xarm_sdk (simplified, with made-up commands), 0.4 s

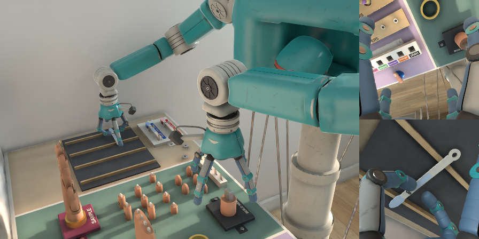R 191 -651 20, 0 0 -100, 93 -38 0, 13, tips 0 -13 111, 92 0 112, 0 13 111, -96 0 109. L 350 -46 211, 0 0 -100, 0 -100 0, 126, tips 0 73 123, 73 0 123, 0 -73 123, -73 0 123. Base. Camera 817 310 666, -62 -62 -47, -69 72 -4
right.set_servo_cartesian([190.7, -651.0, 19.9, -179.8, 0.0, 67.8])
right.set_gripper_position(90)
right.move_thumb(0.0, -13.4, 111.5)
right.move_index(91.9, 0.0, 112.3)
right.move_middle(0.0, 13.4, 111.3)
right.move_ring(-96.1, 0.0, 108.7)
left.set_servo_cartesian([350.0, -45.7, 210.9, -180.0, 0.1, 0.0])
left.set_gripper_position(850)
left.move_thumb(0.0, 72.7, 123.1)
left.move_index(72.8, 0.0, 123.1)
left.move_middle(0.0, -72.8, 123.1)
left.move_ring(-72.8, 0.0, 123.1)
base.move(0.0, 0.0, 0.0)

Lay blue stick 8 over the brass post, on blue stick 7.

right.set_servo_cartesian([191.0, -650.3, 9.0, -179.8, 0.0, 67.8])
right.set_gripper_position(96)
right.move_thumb(0.0, -13.5, 111.5)
right.move_index(95.8, 0.0, 108.4)
right.move_middle(0.0, 13.5, 111.3)
right.move_ring(-96.0, 0.0, 108.9)
left.set_servo_cartesian([349.7, -45.7, 210.9, -180.0, 0.0, 0.0])
